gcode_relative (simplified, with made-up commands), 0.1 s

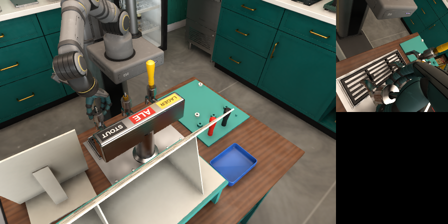R 417 -293 207, 8 -29 -95, -23 93 -30, 35, tips 12 14 105, 21 62 106, 5 62 106. Base. Camera 968 -458 747, -54 46 -71, 63 77 2

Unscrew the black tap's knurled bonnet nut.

G91 G1 X0.4 Y0.0 Z0.1 A0.1 B0.3 C-11.1 S39.6
M100 (thumb) 0.2 -2.8 0.0
M100 (index) 0.1 3.0 0.0
M100 (middle) 0.0 2.7 0.0
